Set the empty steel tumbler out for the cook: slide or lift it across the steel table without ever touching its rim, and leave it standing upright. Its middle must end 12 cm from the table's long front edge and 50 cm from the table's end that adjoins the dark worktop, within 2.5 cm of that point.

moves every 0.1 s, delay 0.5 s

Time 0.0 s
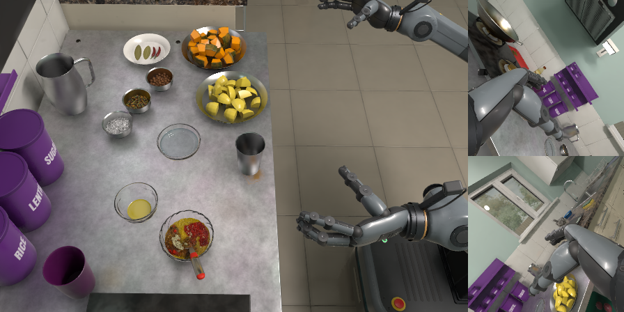C554 R567662481410495457457491590096t517487622i529606624m506607625r482607621e701702467 L542659345424497565565492575096t517513622i529394624m506393625r482393621e665712317

hold
L498506504498502499500
L494517509496506498500
L489528515494509498500
L486536520493510497500
L485538524492511497500e492494481
L485539525492512497500
L485539525492512497500
L484538525492511496500
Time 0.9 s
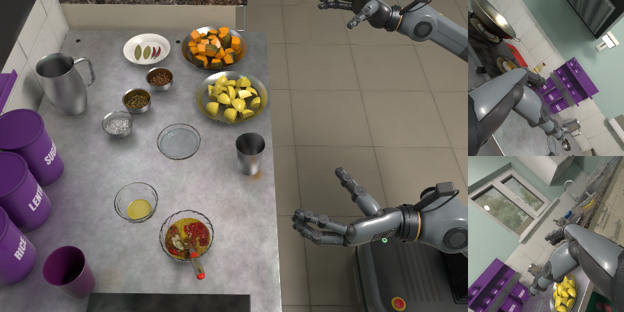C554 R567662481410495457457491590096t517487622i529606624m506607625r482607621e701702467 L541664348428501570569494572096t517513622i529394623m506393625r482393621e665712315

L484538527492511496500
L484537529492511497500
L483535530491512497500
L483534531491512496500e463486490
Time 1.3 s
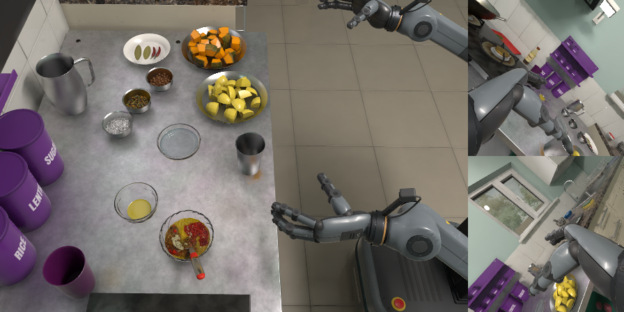C554 R567662481410495457457491590096t517487622i529606624m506607625r482607621e701702467 L535681359441512580580498559096t517513622i529394623m506393625r482393621e662709308

L484529531492511496500e462484493
L485524530492511497500
L487517527492510497500
L490511521494508497500
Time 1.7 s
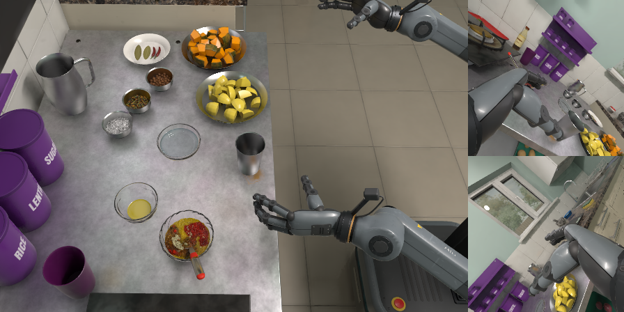C554 R567662481410495457457491590096t517487622i529606624m506607625r482607621e701702467 L528698371456525586589501545096t517513622i529394623m506393625r482393621e652707304

L494505513496506498500
L498501505
hold
hold
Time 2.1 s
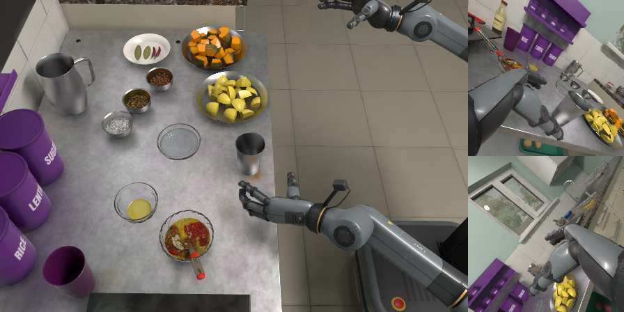C554 R567662481410495457457491590096t517487622i529606624m506607625r482607621e701701467 L522711384473537589596501529096t517513622i529394623m506393625r482393621e636700301

L499500502m500501500r500501500
L497503509500499500500t500496501i500504501m500505500r500505500
L494506518500498500500
L491507527499497500500i500504501m500504500r500504500
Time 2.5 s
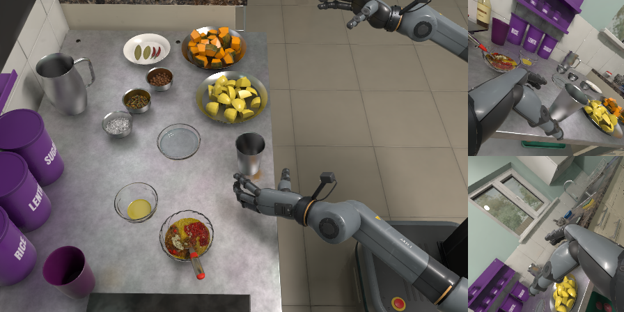C554 R567662481410495457457491590096t517487622i529606624m506607625r482607621e701701467 L520713389480542588597500522096t517513622i529394623m506393625r482393621e627695300

L489507532t500498501
L490506529
L492504522500499500500
L494502515
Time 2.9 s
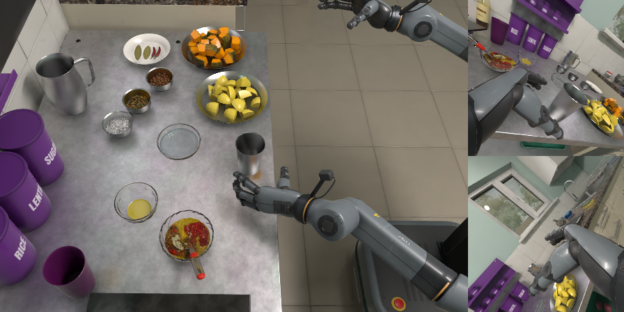C554 R567662481410495457457491590096t517487622i529606624m506607625r482607621e701701467 L519714391479542588597500523096t517511623i529397624m506396625r482396621e627696302

L496502511
L498501506
hold
hold
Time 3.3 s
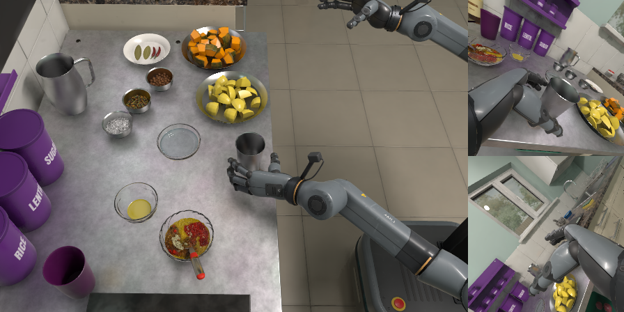C554 R567662481410495457457491590096t517487622i529606624m506607625r482607621e701701467 L515717404477543587597500525093t517508623i529399625m506398625r483399621e623700316

hold
Lt500494500i499505500m500506500r500506500
Lt500489500i499511500m500511500r501511500
Lt500489500i499511500m500512500r501512500
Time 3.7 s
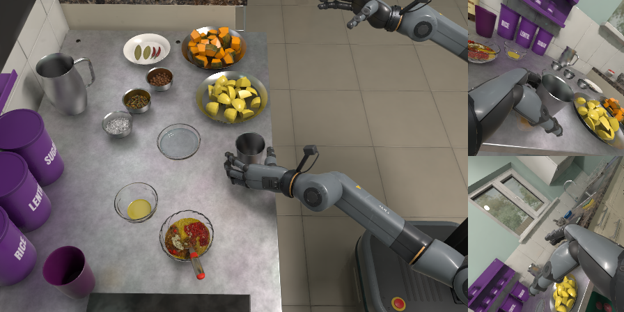C554 R567662481410495457457491590096t517487622i529606624m506607625r482607621e701701467 L513718408476543587597500526092t517508624i529399625m506398625r483399621e622701322

Lt500490500i499510500m500512500r501512500
Lt500489500i499511500m500511500r501511500
Lt500496500i500501500m500501500r500505500
Lt500495500i500501500m500500499r500503500
hold
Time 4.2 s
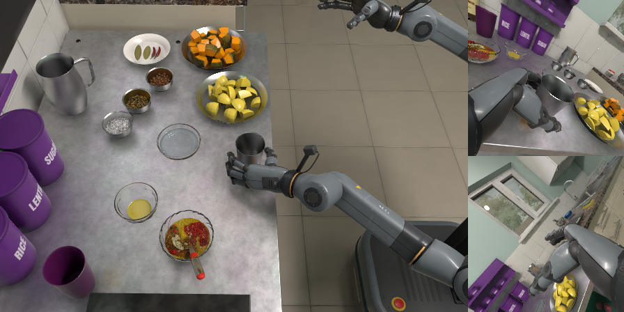C554 R567662481410495457457491590096t517487622i529606624m506607625r482607621e701701467 L513718408476543587597500526076t517499624i528407625m506407625r483407621e622701322

L500498500t500495500i500503500m500502500
L499494501m500503501r500502500e497498496
L498489502i500503500e494496497
L495487505t500495500m500503500e492495500
L495489505i500503500e493495503
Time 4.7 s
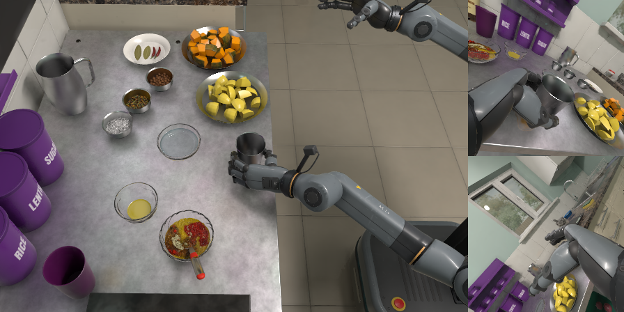C554 R567662481410495457457491590096t517487622i529606624m506607625r482607621e701701467 L513718408476543587597500526060t517491624i527415625m506414624r484418621e622701322

Le497498502
hold
L500500500
L500499500
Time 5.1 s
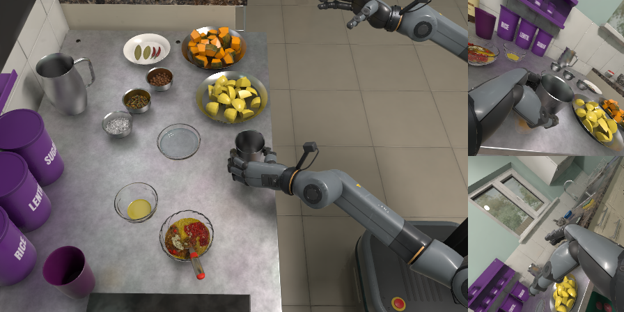C554 R567662481410495457457491590096t517487622i529606624m506607625r482607621e701702467 L512715409476543587597500526059t517490624i527415625m506415625r484419621e621700321

hold
L499499502
L491498510
L483496520500501500500
L478500526500502500500
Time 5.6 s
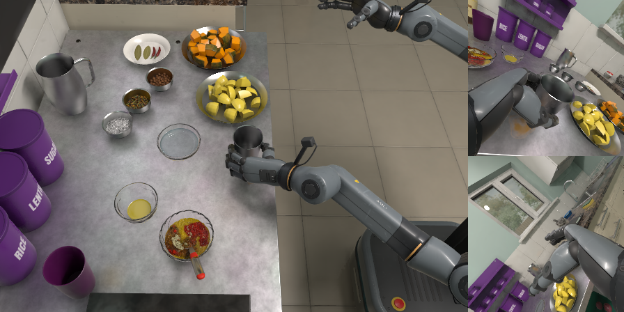C554 R567662481410495457457491590096t517487622i529606624m506607625r482607621e701702467 L511713410476543587597500526058t517490624i527416625m506415625r484419621e619699322

L478506526500502500500
L485510519500502500500
L492511510
L497511503
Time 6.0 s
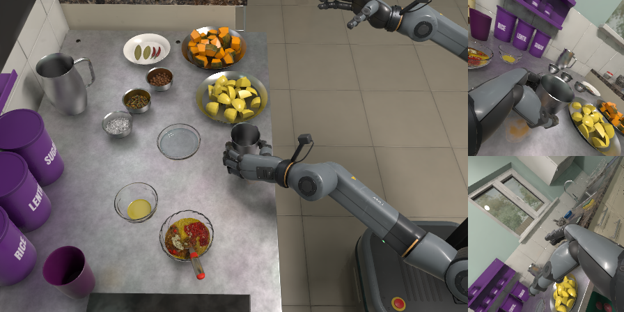C554 R567662481410495457457491590096t517487622i529606624m506607625r482607621e701702467 L509712413477543587597500526058t517490624i527416625m506415625r484419621e618698324

L499508501
L500505501t501495500
hold
hold
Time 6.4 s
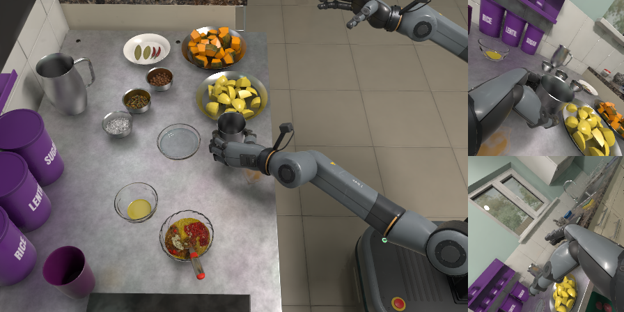C554 R567663481410495457457491590096t517487622i529606624m506607625r482607621e701702467 L501715422480543588597500522058t517490624i527416625m506415625r484419621e610692335

hold
Lt500497500i500501500m500501500
Lt499500500i500501500m500501500r500500501
Lt500501500i500499500m500499500r500499500
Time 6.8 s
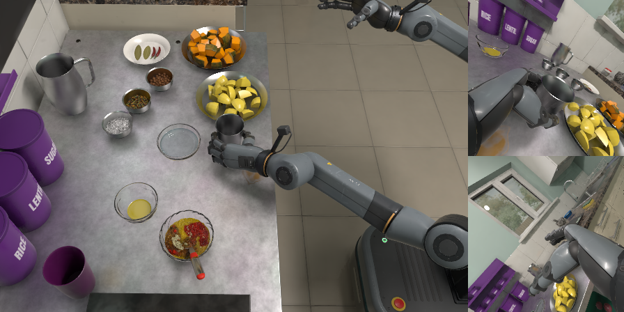C554 R567662481410495457457491590096t517487622i529606624m506607625r482607621e701702467 L500718423479542588597500523058t517490624i527416625m506415625r484419621e609692339

Lt500502500i500498500m500498500r500498500
Lt500502500i500497500m500497500r500497499
Lt500503500i500497500m500497500r500496500
Lt500509500i501492500m500491500r499488500
Lt500514500i501488500m500487500r498483500
Lm500489500
Li501494499
Lt500502500
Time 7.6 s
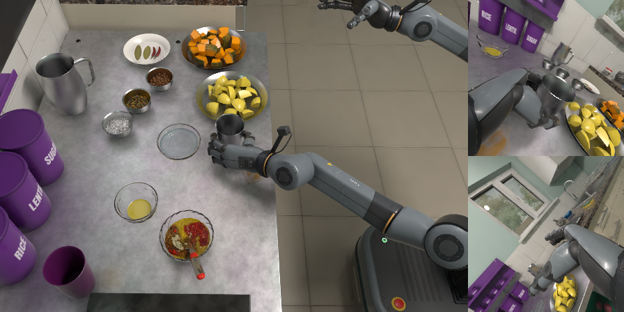C554 R567662481410495457457491590096t517487622i529606624m506607625r482607621e701702467 L500718423479543588597500523062t518493624i527414625m506413625r484417621e610692339

hold
L501499495i500499500
L503497486
L506496476e503502470
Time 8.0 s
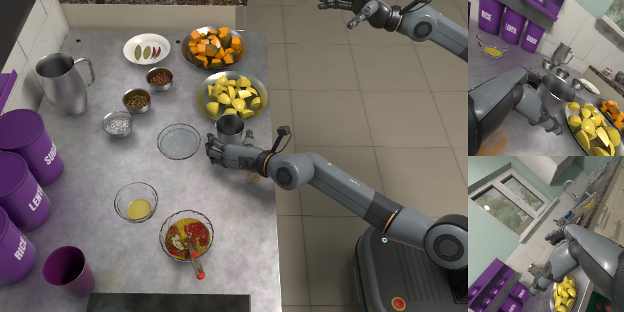C554 R567662481410495457457491590096t517487622i529606624m506607625r482607621e701702467 L500718423479543588597500523089t517506624i528401625m506400625r483400621e610692339

L508493468
L511488461
L514483457
L517478456
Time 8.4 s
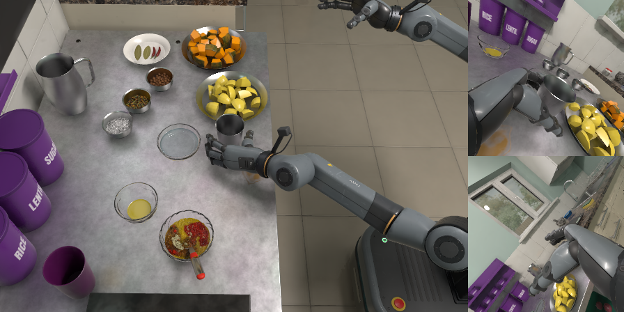C554 R567662481410495457457491590096t517487622i529606624m506607625r482607621e701702467 L500717421479543588597500523092t517508623i529399624m506399625r483399621e610692338

L518474457
L516474463500501501500e511483455
L514477472
L509484483
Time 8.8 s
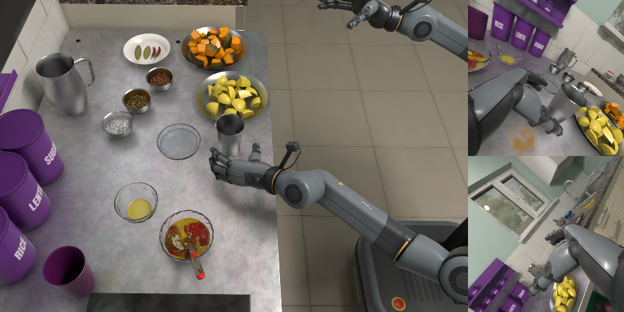C554 R567662481410495457457491590096t517487622i529606624m506607625r482607621e701702467 L505714406479543588597500523092t517507623i529399625m506399625r483399621e612693322

L504492493
hold
hold
hold
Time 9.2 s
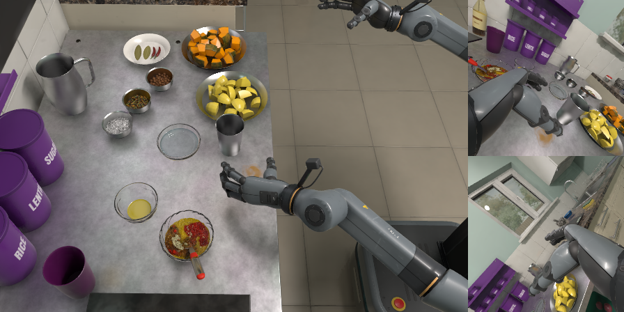C554 R567662481410495457457491590096t517487622i529606624m506607625r482607621e701701467 L512703389479543588597501523092t517508623i529399625m506399625r483399621e618689302

hold
hold
hold
hold
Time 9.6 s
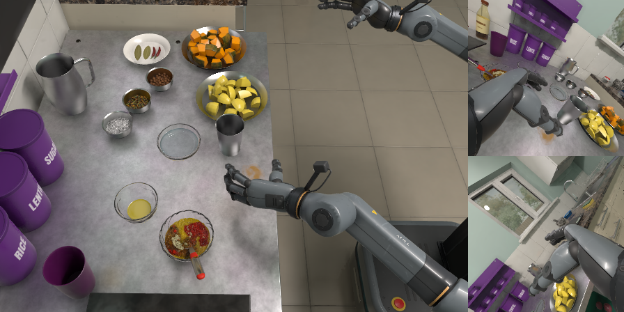C554 R567662481410495457457491590096t517487622i529606624m506607625r482607621e701701467 L514700386479543588597501523092t517508623i529399625m506399625r483399621e620686296

hold
hold
hold
hold
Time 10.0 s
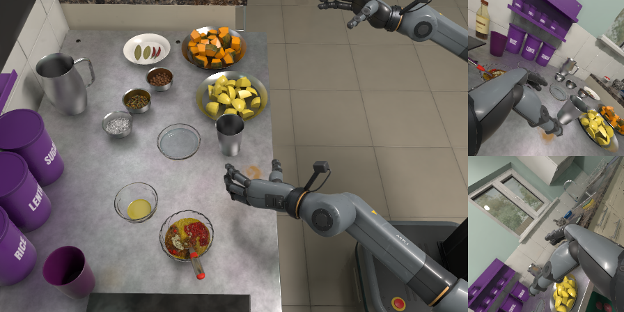C554 R567662481410495457457491590096t517487622i529606624m506607625r482607621e701701467 L514700386479543588597501522092t517508623i529399625m506399625r483399621e620686296

hold
hold
hold
hold
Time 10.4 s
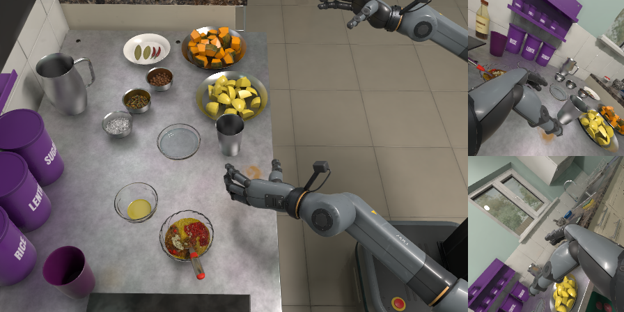C554 R567662481410495457457491590096t517487622i529606624m506607625r482607621e701701467 L514700386479543588597501522092t517508623i529399625m506399625r483399621e620686296

done
